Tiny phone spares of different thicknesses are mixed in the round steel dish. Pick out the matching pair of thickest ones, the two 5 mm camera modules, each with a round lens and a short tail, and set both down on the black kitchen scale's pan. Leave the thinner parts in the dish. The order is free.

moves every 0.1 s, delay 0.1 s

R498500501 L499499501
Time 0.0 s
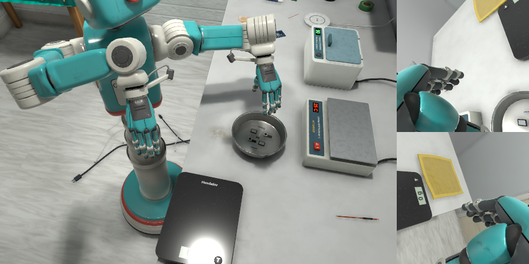C554 R475623337500600500529500404063t510492581i514569582m503570583r492570580l481569568e418604355 L536639376500600500471500596063t510508581i514431582m503430583r492430580l481431568e536636434

Lm500501500
Li499500500m500513499r500507501l500501501
Lt500500499i497500499m500529490r500528496l501516505
R499499501 Li497500498m501536475r501542478l504536497
Lt500500498i497500498m501527471r502534465l505541479
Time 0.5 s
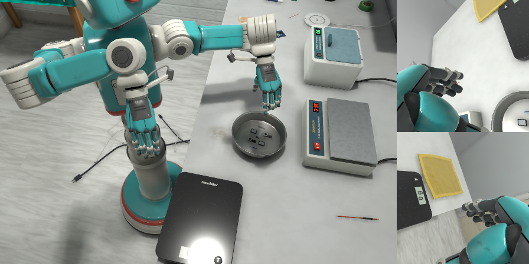C554 R475623337500600500529500404063t510492581i514569582m503570583r492570580l481569568e418604355 L536639376500600500471500596052t510507581i511431582m503459572r492458575l483449572e536636434

Lm501512479r501515469l503526470
Ll501507475
Lm500501496l500500490
Lm500500497r500500498l500499496
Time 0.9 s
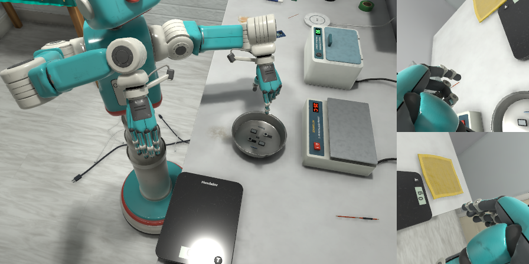C554 R476623337500600500529500404063t510492581i514569582m503570583r492570580l481569568e418604355 L536639376500600500471500596046t510507579i510431580m504471552r493473545l486475542e536636434

L501507504500502500500t500494497i500509494l500500498
L506517508500506500500t500488493i500511493
L511527511500511500500t500489493i500510493
L514533513500515500500t500491495i501509497
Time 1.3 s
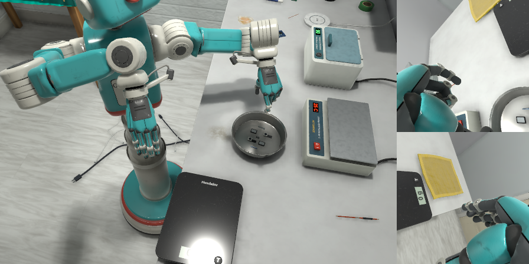C554 R476623337500600500529500404063t510492581i514569582m503570583r492570580l481569568e418604355 L538643377499600500477500597033t510499575i510441575m504471549r493473544l486474540e535641434

L514534513500517499500t500490498i500509499
L513533512499517499500t500493499i500503499
L512533511500518500500t500488498i501509497m500500498r500500499l501500499
L511535510500518500500t500499500i500505500m501500500r501500500l501500500
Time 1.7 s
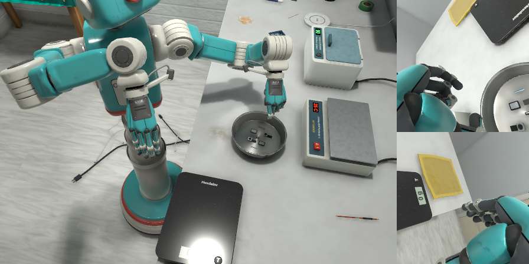C554 R476623337500600500529500404063t510492581i514569582m503570583r492570580l481569568e418604355 L544658382500600500500500600019t510488572i510449572m504471549r493473543l486474540e530655436

L509537509500517499500t500500501i500504501
L508539508500516499500t501498500i500502500m500500501
L505536505500513499500t502487496i502511495m500500498r499500499l500500499
L502530503500507499500t501497499i501504499m499500500r499500500l500499500
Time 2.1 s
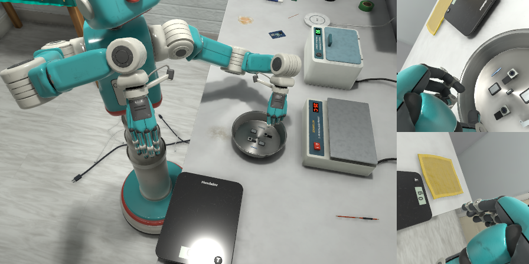C554 R476623337500600500529500404063t510492581i514569582m503570583r492570580l481569568e418604355 L548674386500600500524500597012t511484572i511455572m504471549r494473543l486475539e525661438

L500520502500503500500t500502501i499497502
Lm500500501
L499501501
Ll500501500
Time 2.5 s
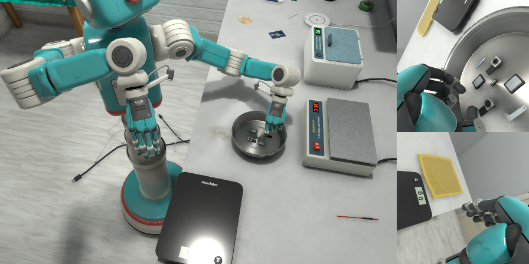C554 R476623337500600500529500404063t510492581i514569582m503570583r492570580l481569568e418604355 L549681386500600500528500596011t511484572i511454573m504471549r493473543l486474539e523664439

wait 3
L498498501
L497497502
hold
L498499501
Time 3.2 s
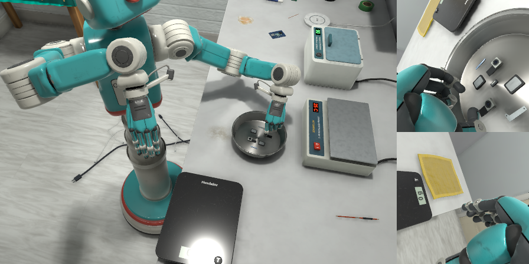C554 R476623337500600500529500404063t510492581i514569582m503570583r492570580l481569568e418604355 L548680386500600500528500596012t511484572i511454573m504471549r493473543l486475539e523664439

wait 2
L500506500
L500513500
L500516500
L499515500
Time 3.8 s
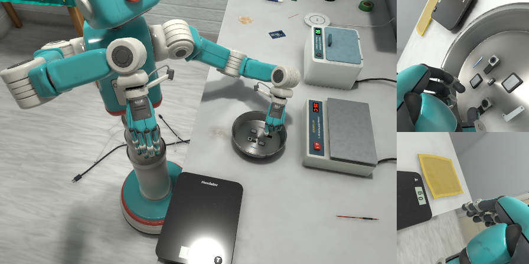C554 R476623337500600500529500404063t510492581i514569582m503570583r492570580l481569568e418604355 L549684386500600500528500596012t511484572i511454573m504471549r493473543l486475539e522665439

L499513500
L499510500
L499507501
L499505501
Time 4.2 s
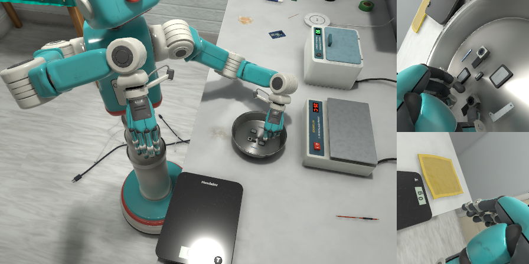C554 R476623337500600500529500404063t510492581i514569582m503570583r492570580l481569568e418604355 L549689386499600500528500596012t511484572i511454573m504471549r493473543l486475539e521666439

hold
hold
hold
Lt500494500i500504501
hold
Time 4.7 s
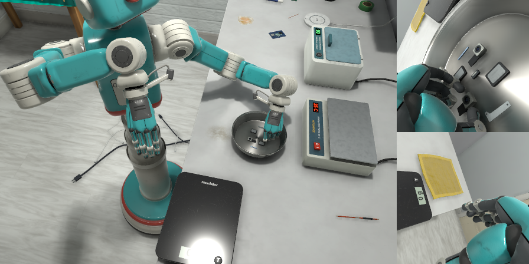C554 R475623337500600500529500404063t510492581i514569582m503570583r492570580l481569568e419604355 L549690386500600500528500596012t511484572i511454572m504471549r493473543l486475539e521666439

Li500504500
Li500504500
Li500504501
Li500504501
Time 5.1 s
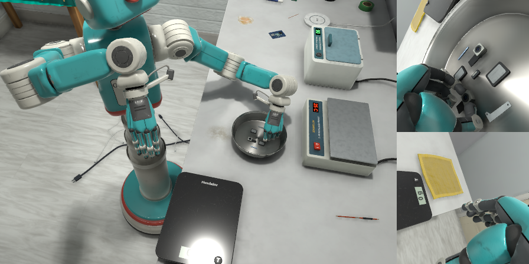C554 R476623337500600500529500404063t510492581i514569582m503570583r492570580l481569568e419604355 L549690386500600500528500596004t511478572i512459572m504471549r493473543l486475539e521666439

Lt500501500i500501500
Lt501499499i501502499m500500498r500500498l500500499
Li500502499l501500498
L498497501t501496499i500504499m500500498
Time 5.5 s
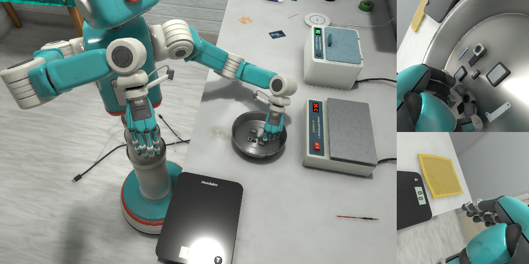C554 R476623337500600500529500404063t510492581i514569582m503570583r492570580l481569568e419604355 L549690385500600500528500596004t511479572i512460572m504471548r493473543l486475539e521667439

L498493501m500500498r500500498l501500498
L498489501m500500498
L498486501m500500498
L499484501m500500498r500499499l500499499
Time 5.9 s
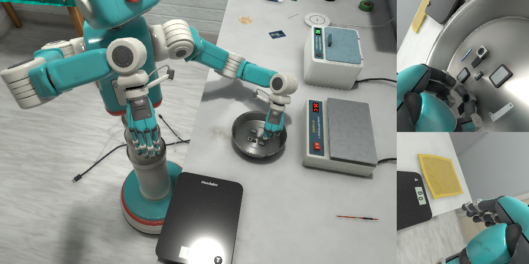C554 R476623337500600500529500404063t510492581i514569582m503570583r492570580l481569568e419604355 L549688386500600500528500596003t511478572i512461573m504471546r493474541l486475537e521666439

L499482501
L499482501
L499484501
L498490501
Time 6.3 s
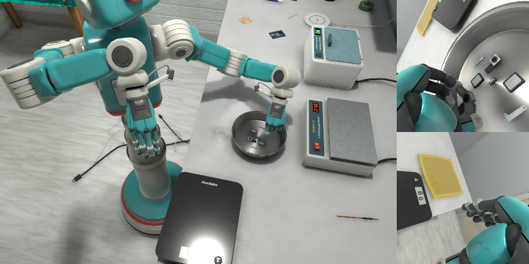C554 R476623337500600500529500404063t510492581i514569582m503570583r492570580l481569568e418604355 L549681386500600500528500596003t511478572i512461573m504471544r493473540l486474536e523664439

hold
hold
hold
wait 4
L490497491
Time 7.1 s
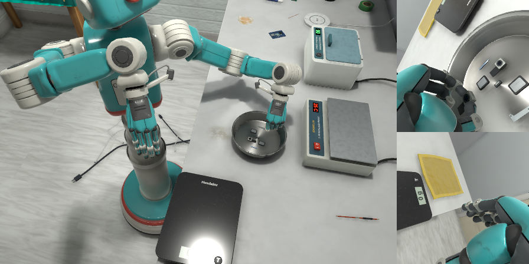C554 R476623337500600500529500404063t510492581i514569582m503570583r492570580l481569568e418604355 L549679386500600500528500596003t511478572i512461573m504471544r493473540l486474536e524663439

L480494481
L471491472
L466491467
L463494464t500496499i501504498r500500499
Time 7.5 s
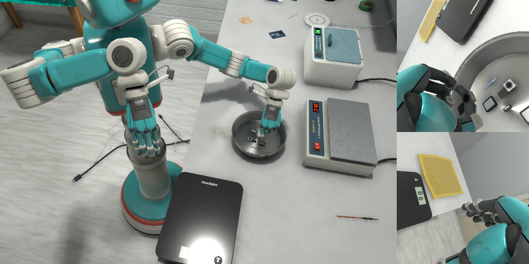C554 R476623337500600500529500404063t510492581i514569582m503570583r492570580l481569568e418604355 L542677378500600500528500596003t511478572i512461573m504471544r493473540l486474536e525663436

L462497463
L462499463
L463499462
L462500462
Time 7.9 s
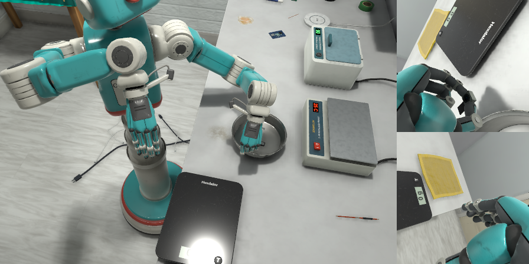C554 R476623337500600500529500404063t510492581i514569582m503570583r492570580l481569568e419604355 L527676363500600500528500596003t511478572i512461573m504471544r493473539l486474536e527663426

L462500463
L462500464
L464500465e479506458
L466501467
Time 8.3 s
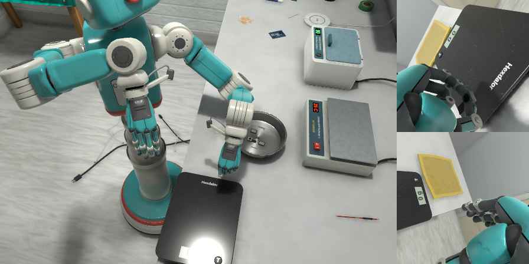C554 R476623337500600500529500404063t510492581i514569582m503570583r492570580l481569568e419604355 L512676346500600500528500596003t511478572i512461573m504471544r493473539l486474536e523665410

L469502470
L473506474
L478512479
L484517486
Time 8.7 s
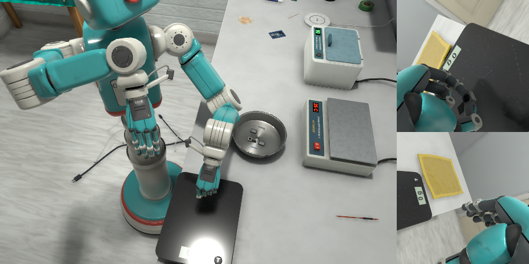C554 R475623337500600500529500404063t510492581i514569582m503570583r492570580l481569568e419603355 L500678333500600500528500596003t511478572i512461573m504471544r493473539l486474536e515666396

L490520492
L495519497
L498516500
L499512501
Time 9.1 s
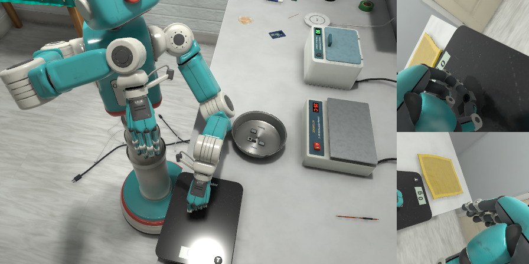C554 R475623337500600500529500404063t510492581i514569582m503570583r492570580l481569568e419603355 L496685328500600500528500596003t511478572i512461573m504471544r493473539l486474536e511668394

L499508501
hold
hold
hold
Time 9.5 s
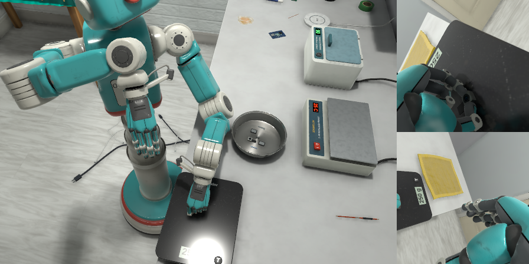C554 R475623337500600500529500404063t510492581i514569582m503570583r492570580l481569568e419603355 L496689328500600500529500596003t511478572i512461572m504471544r493473539l486474536e510669395

Lt500498499i500502499
Lt500499500i500501500
Lt500502500i500498500
Lt500504500i500495500
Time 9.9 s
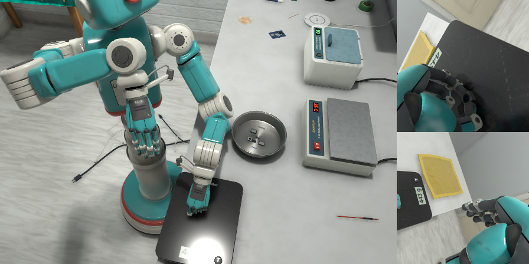C554 R475623337500600500529500404063t510492581i514569582m503570583r492570580l481569568e419604355 L496689328500600500529500596003t511478572i512461572m504471544r493473539l486474536e510669395

Lt499508500i499492500m500500501r500500501l500500501
Lt500508500i499492500m500500503r500500502
Lt500508500i499493500m500500504r500500502
Li499495501m500500504r500500502l500500501
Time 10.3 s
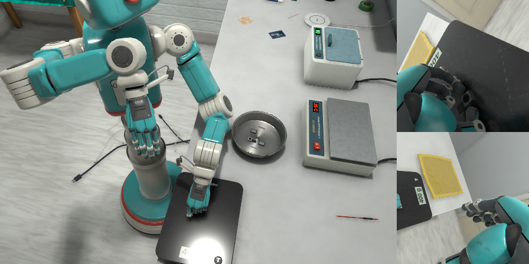C554 R475623337500600500529500404063t510492581i514569582m503570583r492570580l481569568e419604355 L496689328500600500529500596014t511486572i511453572m504471545r494473540l486474537e510669395

L499494501i499496501l500500501
L499484501t500500501r500501503l500501502
L502473505t500495500i500504499r500500501
L508464513t500493500i501506499m500500498r500500499l500500499
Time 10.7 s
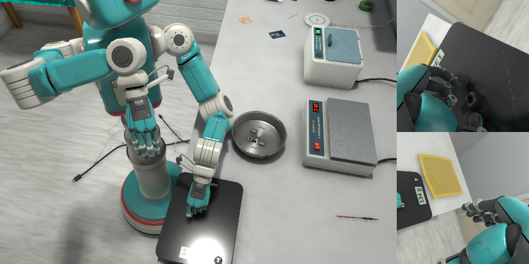C554 R476623337500600500529500404063t510492581i514569582m503570583r492570580l481569568e419604355 L496685328500600500528500596019t511489572i510448573m504471549r494474543l486474538e511667394

L517467524500502500500t500497500i500501500m500500501r500500501l500500501
L526480536500503500500t500496499i500503499m500500499r500500499l501500500
L532493544500503500500t500502500i500499501m500500501r500500501l501500501
L534498546500503500500r500500501
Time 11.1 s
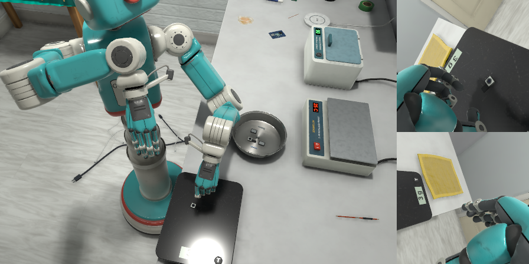C554 R475623337500600500529500404063t510492581i514569582m503570583r492570580l481569568e419603355 L502675337500600500531500595012t511484572i511452572m504471548r494473543l486474539e517665399

L533500545500504499500t500501500i500501500r500500501
L533501545500504499500t500496499i500505498m500500499r500500499l500500499
L533501545500503500500t500498500i500502500m500500501r499500500l500500501e509494544
L533500545500503500500t500500501i500500501m500500501r500500501l500500501e503496541
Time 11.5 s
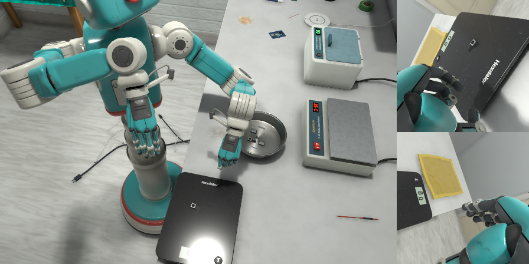C554 R476623337500600500529500404063t510492581i514569582m503570583r492570580l481569568e419604355 L517675356500600499535501594012t511484572i511454572m504471548r494473543l486474539e526663419

L532502545501503500500m500500501r500500501l500500501e498499536
L532505543
L527510537500501500500
L519515527
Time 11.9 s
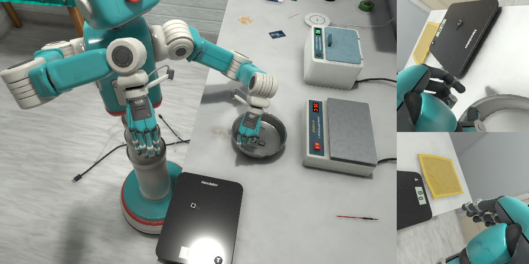C554 R476623337500600500529500404063t510492581i514569582m503570583r492570580l481569568e419604355 L530676374500600500539500592011t511484572i511454573m504471549r493473544l486474540e525663435

L510514517
L504508507
hold
hold
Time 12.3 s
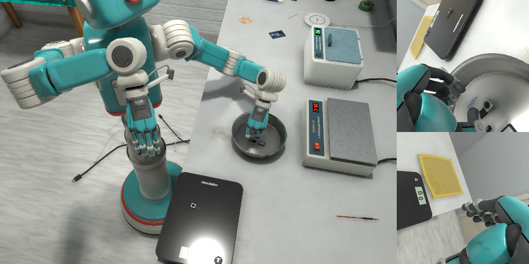C554 R476623337500600500529500404063t510492581i514569582m503570583r492570580l481569568e419604355 L536681382499600499539501592011t511484573i511454573m504471549r493473544l486474540e522665440

hold
L499508500
L499516499
L499518499
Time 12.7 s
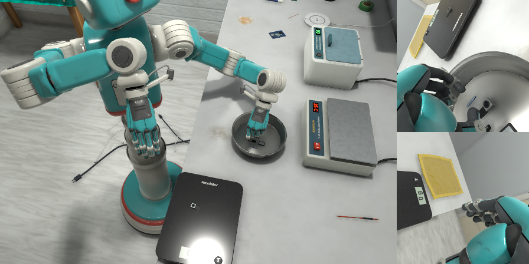C554 R476623337500600500529500404063t510492581i514569582m503570583r492570580l481569568e419604355 L536683382500600499539501592011t511484573i511454573m504471549r493473544l486474540e521666440

L499516500
L499512501
L499508501
hold
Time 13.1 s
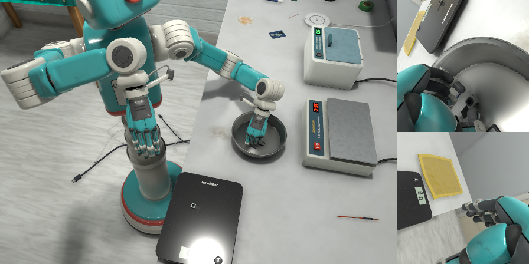C554 R476623337500600500529500404063t510492581i514569582m503570583r492570580l481569568e419604355 L536689381499600500539501592011t511484573i511454573m504471549r493473544l486474540e519667440

L499501501
Lt501494500i501505500
hold
hold
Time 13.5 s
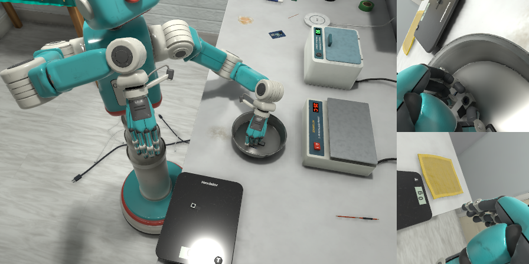C554 R475623337500600500529500404063t510492581i514569582m503570583r492570580l481569568e419604355 L536690381500600500539501592008t511482572i512457572m504471549r493473544l486474540e519668440

Li500504501
Li500504501
Lt500503500i499500500
Lt500499499i500502499m500500499r500500499l500500499
